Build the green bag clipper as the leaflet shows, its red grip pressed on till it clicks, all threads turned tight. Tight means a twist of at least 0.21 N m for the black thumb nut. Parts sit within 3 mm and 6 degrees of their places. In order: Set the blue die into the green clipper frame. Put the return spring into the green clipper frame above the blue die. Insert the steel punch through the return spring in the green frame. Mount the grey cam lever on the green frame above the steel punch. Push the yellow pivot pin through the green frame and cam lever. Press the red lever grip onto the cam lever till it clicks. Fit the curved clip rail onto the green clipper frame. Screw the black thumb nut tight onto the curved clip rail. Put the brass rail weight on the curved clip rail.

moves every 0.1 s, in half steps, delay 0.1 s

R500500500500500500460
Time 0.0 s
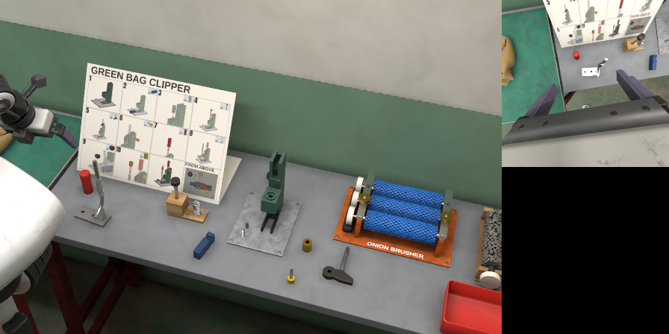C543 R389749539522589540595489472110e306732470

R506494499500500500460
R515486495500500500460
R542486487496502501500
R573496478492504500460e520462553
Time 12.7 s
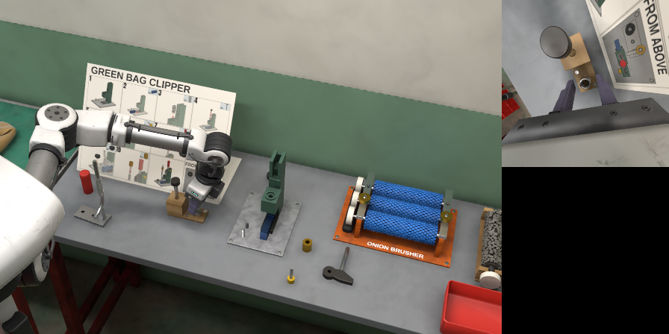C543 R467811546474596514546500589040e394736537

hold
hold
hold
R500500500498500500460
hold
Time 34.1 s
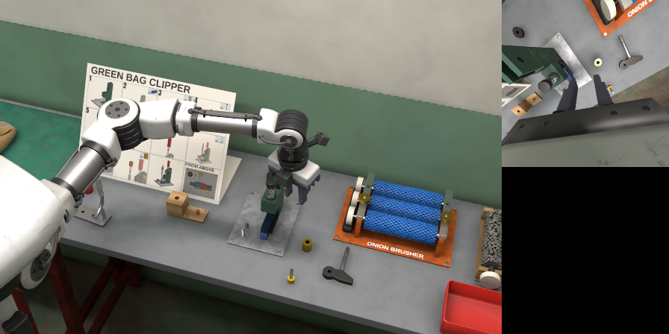C543 R531780522509599510579500438031e436725525

R591580446487468507500
R589582446487470507500
R578578453489474506500
R563574462493478504500
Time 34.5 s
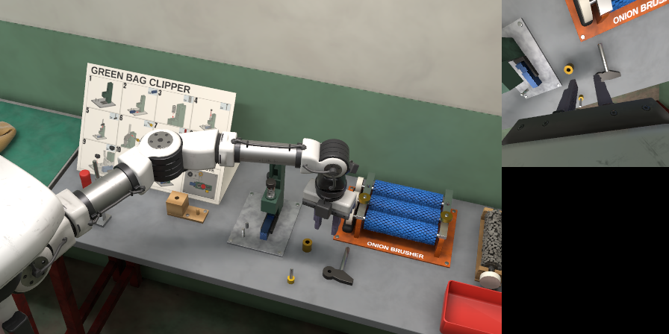C543 R549795511502600503590500457031e457735510

R540556477496486501500
R522540489498492500500
R508520498
hold
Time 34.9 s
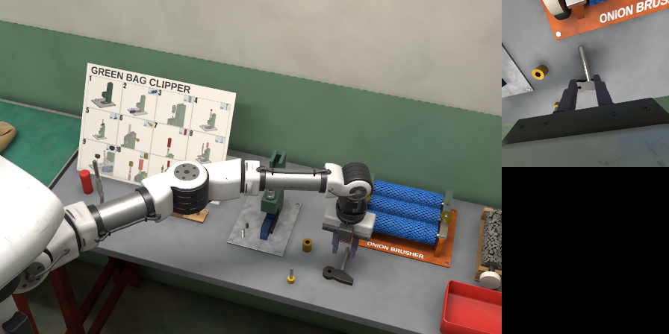C543 R558807505499600499595500468031e469742496

hold
hold
R500512502
R502526502e499506496
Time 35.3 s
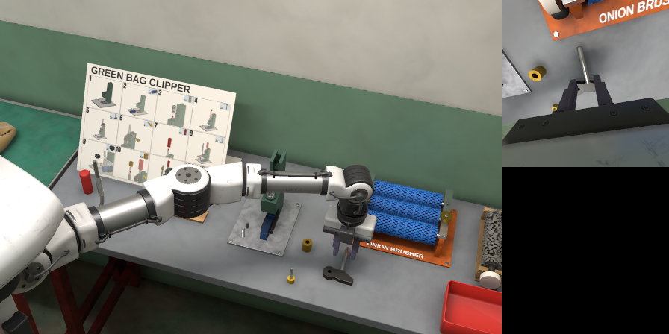C543 R558808505499600499595500468031e469743495

R502540500e501512494
R502542502e500518492
R500536500500500498500e502518491
R500532500
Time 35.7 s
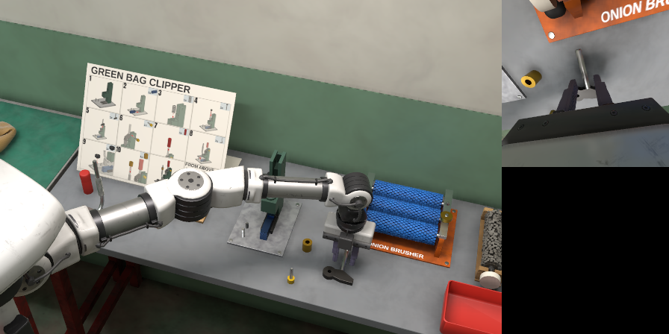C543 R559814505499600499595500468031e470745494

R500518500
hold
hold
hold
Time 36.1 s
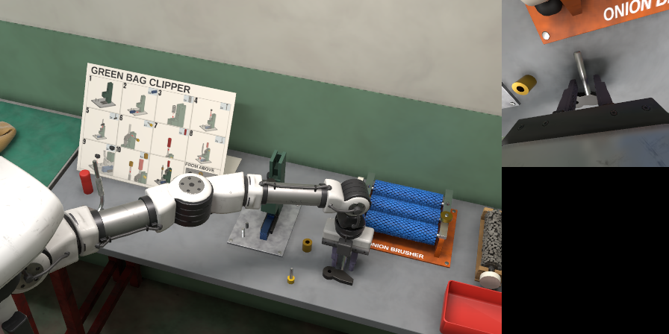C543 R559819505500600499595500468031e470748493

R500500500500500500469
hold
hold
hold
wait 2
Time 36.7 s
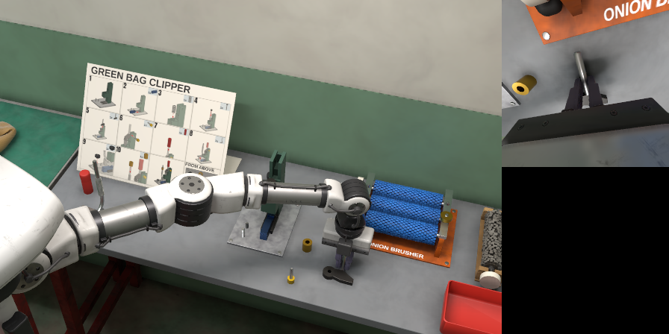C543 R559819505500600499595500468011e470748493

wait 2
R500488500
R500474500500498500500
R498462498500480500500
R494462493500458500500
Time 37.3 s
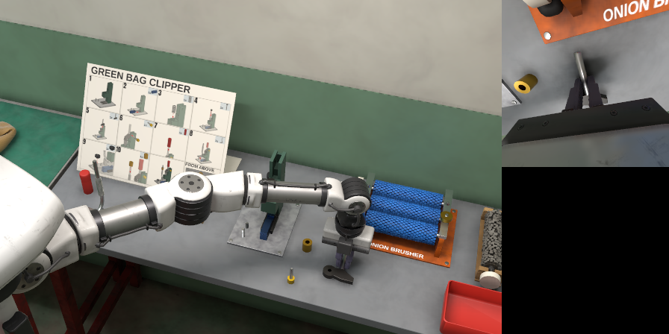C543 R559817505500600499595500468011e470747494

R492472490500440502500
R492484490500430502500
R491492488502426502500e489490515
R490496490502426500500e490492519
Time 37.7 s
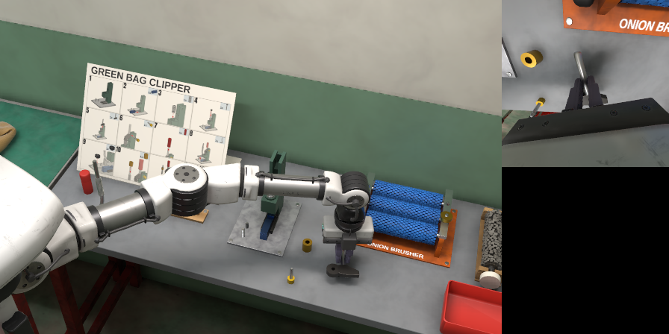C543 R557811503500600499600500504011e467744498

R489496488500426500500e489494517
R489500488498426500500e491498514
R489500488500426500500e487496517
R491498488500426500500e490498512
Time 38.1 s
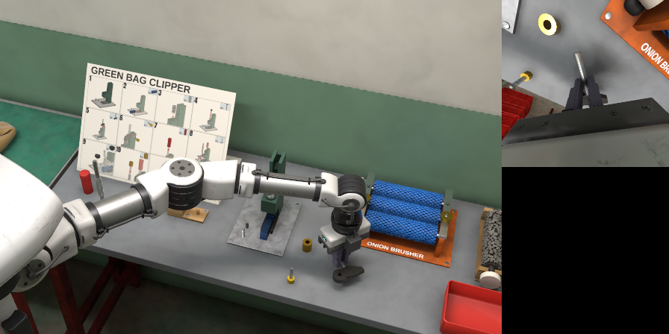C543 R555811501500600500585500553011e465743501

R491500486500426500500e492500510
R491500488500426500500e492500510
R489506488500426500500e490502512
R490502490500424500500e488500513
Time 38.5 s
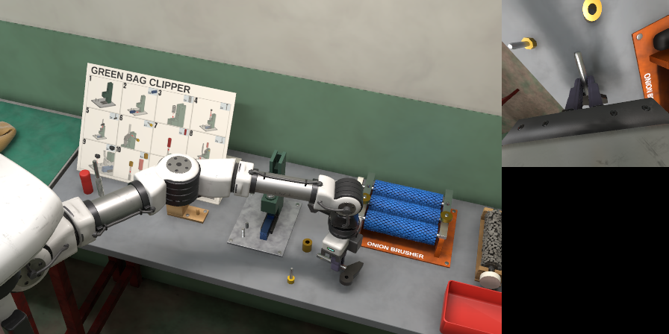C543 R553812499501600500548499588011e463743504

R490502490500424498500e492498512
R489506488500426498500e488502513
R491508488498428498500e490502510
R491512488498430500500
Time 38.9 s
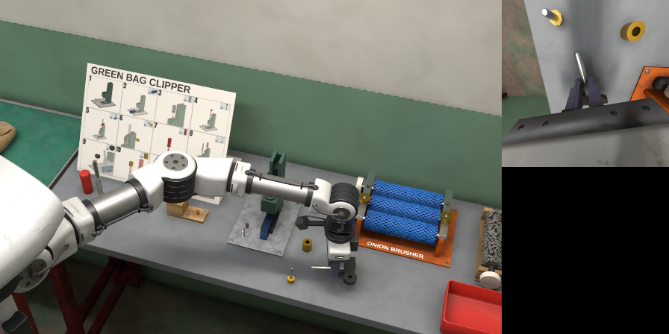C543 R551812496501600501498499600011e461743506

R494512491500444500500
R494512493500462500500
R497508497500482498500
hold
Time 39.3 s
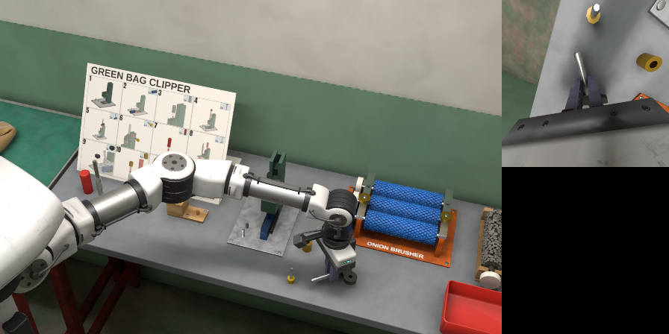C543 R550815494501600501461500592011e460745507

R500498500
R500498500500500500500
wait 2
R500500500
R500502500
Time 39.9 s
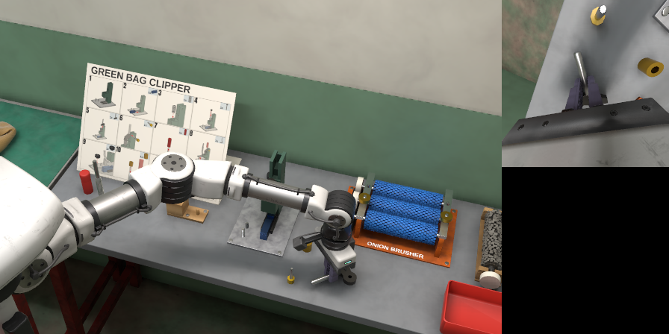C543 R550816494502600500458501591011e460745507

R500504500
R500506500
R500506500
R500508500
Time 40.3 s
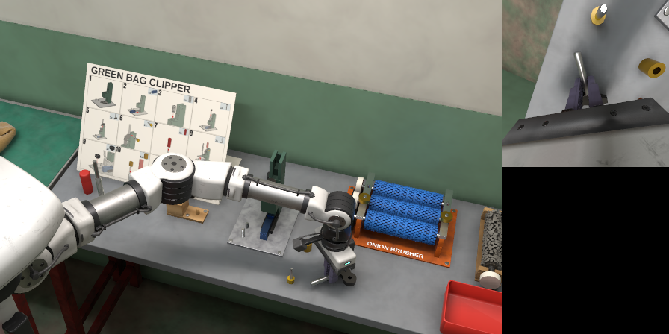C543 R550817494502600500458501591011e460746507

R500510500
R500512500
R500512500
R500498500
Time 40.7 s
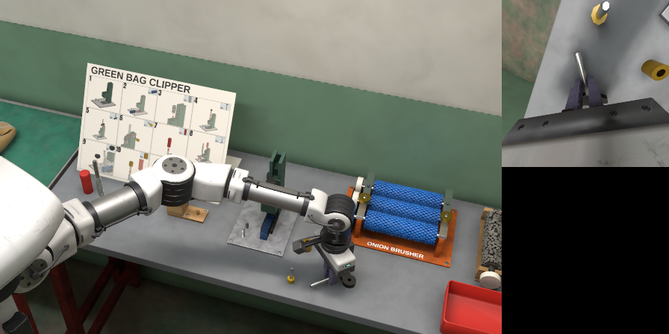C543 R550819494502600500458500591011e460747507

hold
hold
hold
hold
R500498500
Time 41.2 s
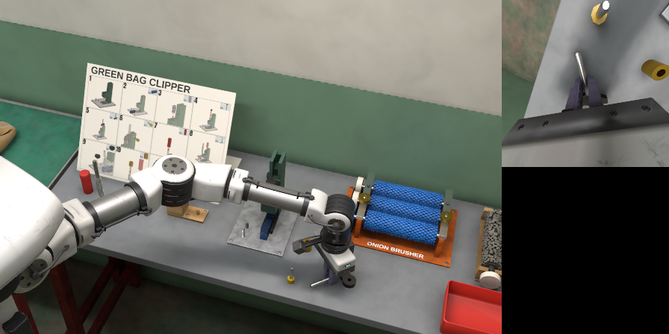C543 R550819494502600500458501591011e460747507

R500500500500500500521
hold
hold
hold
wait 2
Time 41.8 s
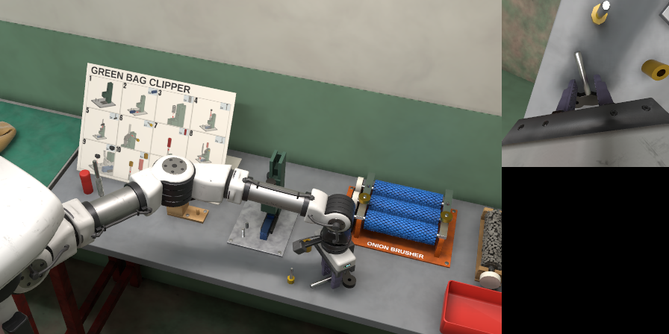C543 R550819494502600500458501591032e460747507

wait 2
R500486500
R500472500502502500500
R498464502505520497500
R498470502511542494500
R500478502514560491500e487480517
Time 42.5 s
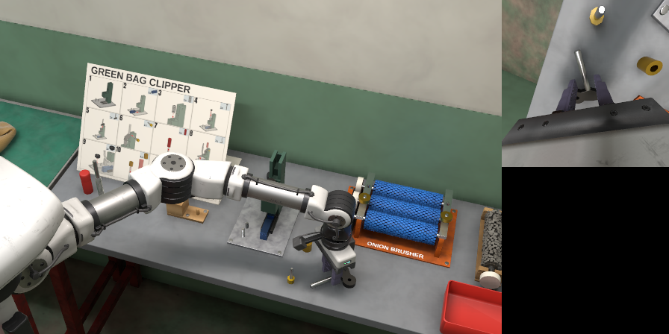C543 R550815494502600502462499592032e459745508

R500486500517568492500e483480518
R498490500519572494500e481482518
R498494500522572495500e483484516
R500490502522572495500
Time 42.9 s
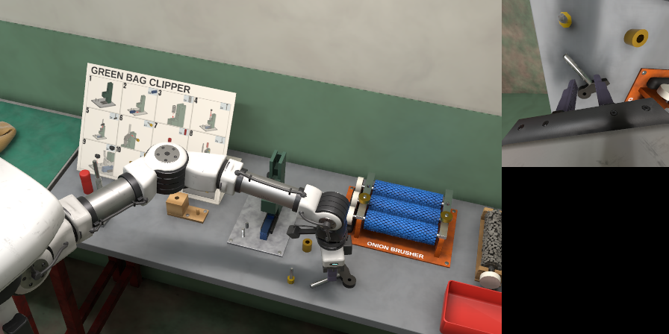C543 R549812494510599510505489599032e456741511

R500494500522572497500
R500494500522572499500e486482513
R500492500523572501500
R498492500525572501500
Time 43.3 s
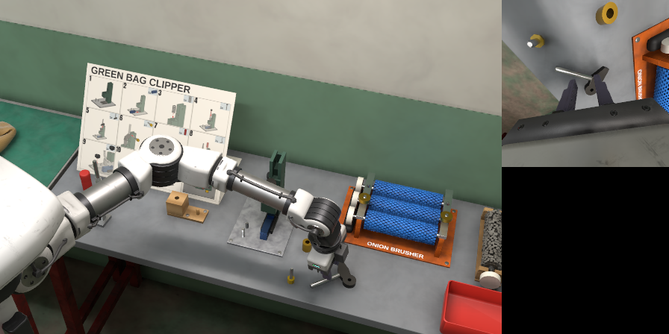C543 R549810495520596517552475582032e453738514

R500494500525570501500e486482511
R498496500527570502500
R500494498528570504500
R500492498528570506500e491478506
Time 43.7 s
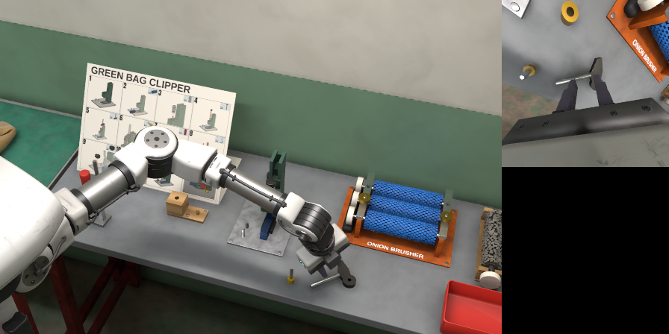C543 R549809495529593522583464542032e451734516

R500494500528568508500e493474504
R500494500530568508500
R498496498530570508500e493476504
R500494498530570508500
